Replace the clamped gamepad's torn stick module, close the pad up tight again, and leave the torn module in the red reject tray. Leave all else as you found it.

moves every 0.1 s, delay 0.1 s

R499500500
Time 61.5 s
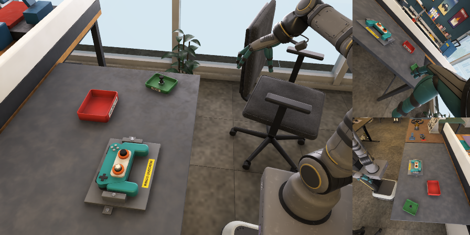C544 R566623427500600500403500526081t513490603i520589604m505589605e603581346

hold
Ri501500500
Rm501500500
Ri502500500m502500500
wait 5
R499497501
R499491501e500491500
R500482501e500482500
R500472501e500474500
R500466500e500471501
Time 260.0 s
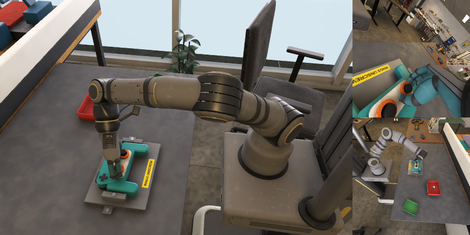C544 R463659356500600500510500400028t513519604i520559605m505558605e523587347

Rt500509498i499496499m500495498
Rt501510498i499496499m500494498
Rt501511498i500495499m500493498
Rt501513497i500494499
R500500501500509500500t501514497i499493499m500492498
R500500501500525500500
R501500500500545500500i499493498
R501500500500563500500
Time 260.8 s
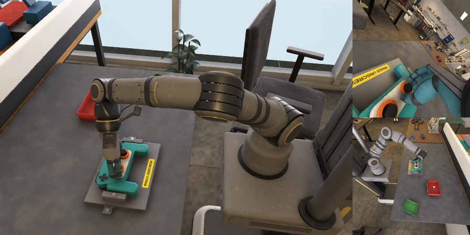C544 R463659356500600500497500400026t513519604i520558605m506557605e526585346

R501500500500575500500t502515496m499492497
R501500500500581500500t502518495i499493498m499491497
R501500500499583500500t503521494i499492498
R502500501499584500500t503522494m500491497e558501458
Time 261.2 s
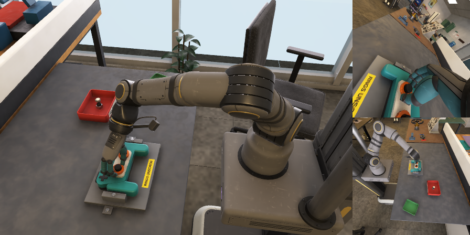C544 R463659356501600501429501429026t512519604i520557605m505556605e542577338

R502500500500582501500
R501500500500577501500
R500500499501572502500
R499500499501571502500
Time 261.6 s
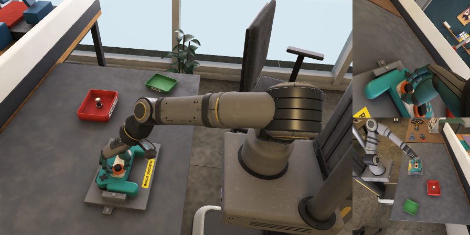C544 R464659356502600499400502507025t512521604i521559605m505558605e555586322

R499500499501572502500
R499501499502576501500t504519495i498490498m499487496e490572469
R499501499502580500500e474542490
R500502500502583499500e459513508
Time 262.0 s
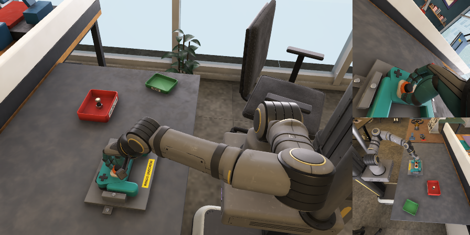C544 R464659355501600498431502573025t512521604i520559605m505559605e554608310

R500502500503585499500e445494523
R499501500503586500500e436492533
R499501500502585500500e431492543
R499501500502578500500e435494548
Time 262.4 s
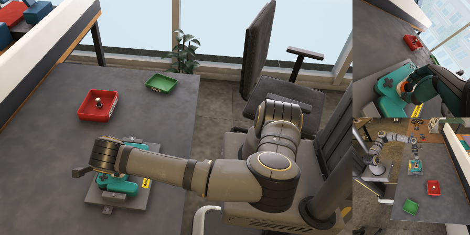C544 R464659355500600499513501599025t514521605i520559605m504558605e537606317

R499500501501568499500e444494550
R499500501500549499500
hold
hold
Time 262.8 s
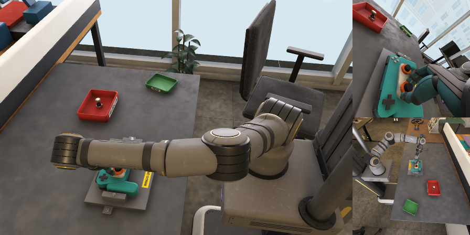C544 R463659356500600501572500569025t513521605i520559606m504558606e524605329

hold
hold
hold
Rt503516495i498491497m500489496
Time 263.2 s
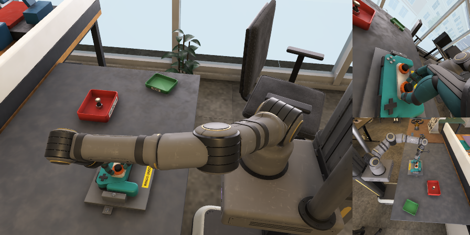C544 R463659356500600500577500564026t512521604i520559605m504558606e523605330

R500500500500501500500t501507498i499496499m500495498
Rt500499500i500501500m500501500
Ri500501500
Rt500499500i500502500m500502500
Rt501498500i500502500m500502500
Rt501495500i500504500m500504500
Rt501494500i500505500m500506500
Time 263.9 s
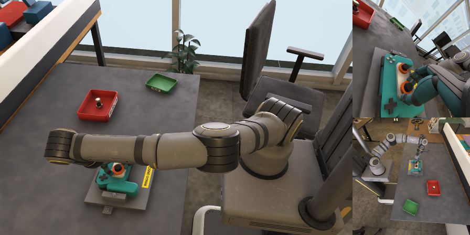C544 R463659355500600500577500564033t512517605i520563606m504562605e522605330

Rt500496500i500502500m501506500
Rm501505500
hold
Rm501500500
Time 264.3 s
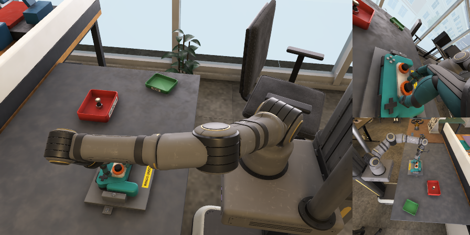C544 R463659355500600500577500564040t512513605i520565605m506567605e522605330

Rm500498500
hold
Rm500498500
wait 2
R499500501500488500500t500501500i500499500m500498500
R499499501500475500500
R499499501500459500500m500497500
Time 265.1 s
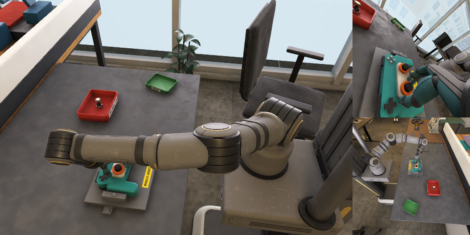C544 R463659355500600500571500570039t512514605i520565606m505566606e524605329

R499499501500450500500m501497499e538477478
R501500501500448500500
R501500500500453500500t500503500i500497500m500497500
R501500501501467500500t500505500i500494500m500496500
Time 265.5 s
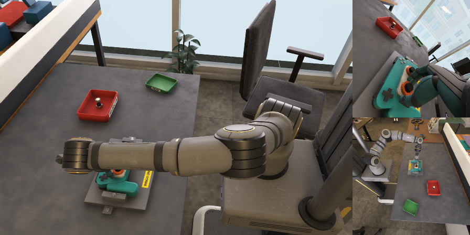C544 R463659355500600500528500596036t513515605i520564606m506563605e535598323

R501500501501481500500t500505500m500496500
R500500501t500505500i500494500m500501500
Rt500505500i499500500
Rt500501500i499498500m500499500
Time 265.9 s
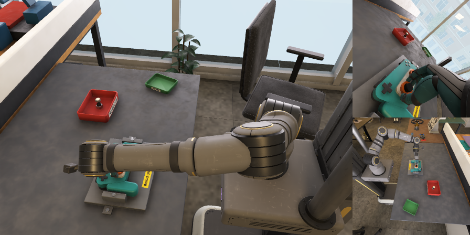C544 R463659355500600501512499599029t513520605i520560606m505562605e539596322

Rt501507498i499494498m500495499
Rt501514496i499489497m500491498
Rt502519494i499487497m500490497
hold
Rt501519494m499490497
Ri498488497
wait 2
R500499501499512500500t501512497i499491498m501493498
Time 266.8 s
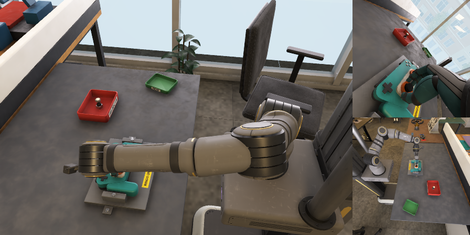C544 R463659355500600501512499599025t513522604i520559606m504560605e539596321

R500499501499525500500
R499500501499540500500
R499500501500550500500
R500500501500551499500
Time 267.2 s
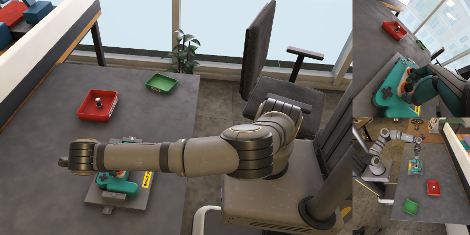C544 R463659355499600500544500590026t511521604i521559606m506560605e532601324

R500500501500546499500t504514496i498490497m499492497
R501500500500532499500t505516495i498489497m499490497
Rt507518495i497488497
Rt508519495i497489497m499490497
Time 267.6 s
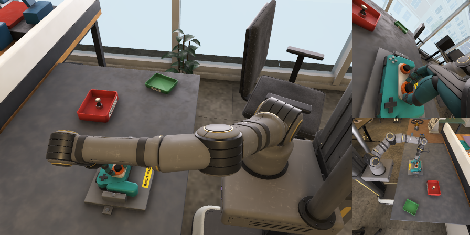C544 R463659356500600501575499566025t508522604i522558605m506560605e523606330

Rt509518495
R501499500499502500500t510519495
hold
hold
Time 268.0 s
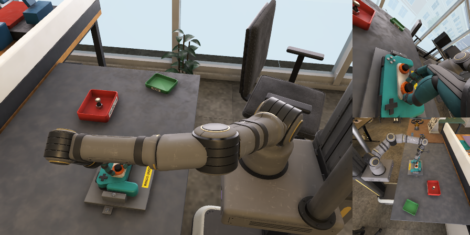C544 R463659356500600500577499564025t509522604i521558605m505560605e522606330

Rt508514497i498491498m500493498
Rt502505499i499497499m500498499
R500500500t499500500i500501500m500501500
Rt499499500i500501500m500501500
Rt500498500i500501500m500502500
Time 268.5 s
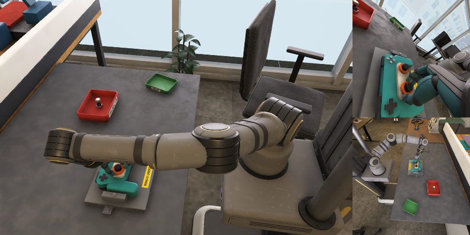C544 R463659355500600500577500563028t508520604i522561606m505561605e522606330

Rt500497500i500502500m500502500
Rt501494500i500505500m500505500
Rt503494500i499506500
Rt504496500i498505500m500501500
hold
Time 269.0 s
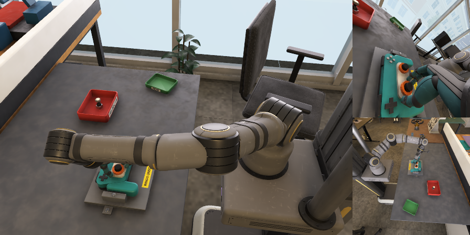C544 R463659355500600500577500563039t510514604i521565606m505566605e522606330

Ri498501499
Rt501500500
Ri500499500
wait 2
R500491501i500499500
R501481501500499500500t501497500i500502500m500504500
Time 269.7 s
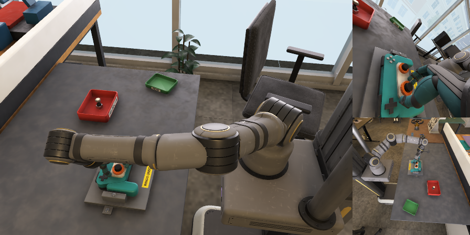C544 R463659355500600500577500563039t512514604i520566605m505565605e522606330

R503466503500496500500t501491500i500508500m500509500e507482503
R508456506500490500500t500486500i500513500m500514500
R518453513500477500500t500484500i500516500m500516500
R528458520500464500500t500484499i500515499m500516500
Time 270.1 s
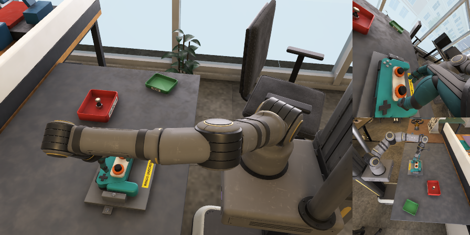C544 R464650356500600500574500568060t513503604i520576605m505576606e526599330

R531470522500461500500t500489499
R528483520500465499500i500505499
R518494514501477499500
R510499508501487499500
